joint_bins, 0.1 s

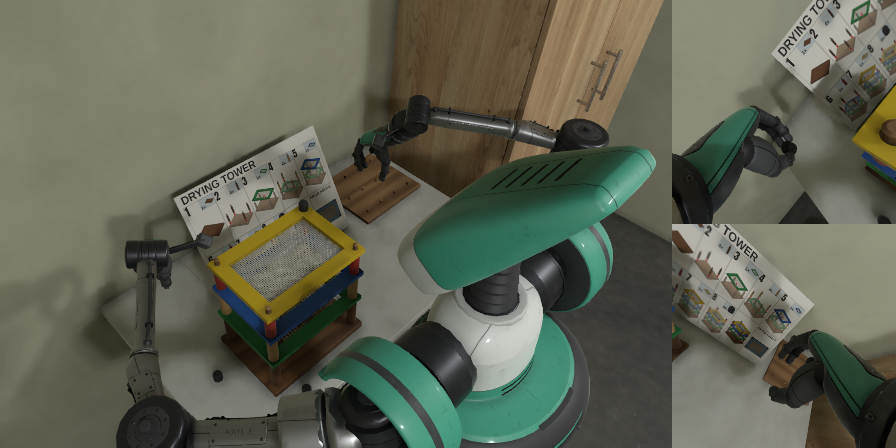R joints 94 74 -86 111 71 -66 40, 510 -303 265, -4 1 -100, 100 2 -4, 46, tips 15 16 125, 24 77 125, 6 77 125, -10 41 66, -22 39 60. L joints 75 50 -70 86 68 -58 15, 612 221 210, 1 1 -100, -93 36 -1, 13, tips 15 -33 124, 24 -61 125, 6 -61 125, -10 -42 56, -22 -42 51. Torso joints 313. Base. Camera -162 498 1139, 49 -50 -71, -70 -71 2

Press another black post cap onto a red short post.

128 128 128 128 128 128 128 122 128 128 128 128 128 128 128 128 128 128 128 128 128 128 128 132 131 132 138 133 120 126 0 128 128 128 128 128 128 128 128 128 128 128 128 128 128 128 128 128 128 128
